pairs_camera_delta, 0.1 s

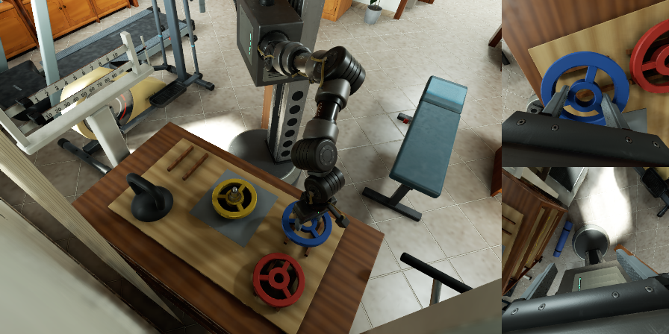R -190 -617 1047, -4 60 80, -26 -78 57, 110. L 170 164 841, -3 60 80, -89 36 -30, 60. Base. Camera 854, 4 -61 -79

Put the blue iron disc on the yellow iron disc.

R: position x=-1 y=-4 z=+3 rotation rx=-0.3 ry=+0.1 rz=+0.0 | L: position x=-36 y=-47 z=-30 rotation rx=-0.3 ry=+0.0 rz=+0.0 grip=-10 | base forward=+0 left=+0 turn_left=+0.0
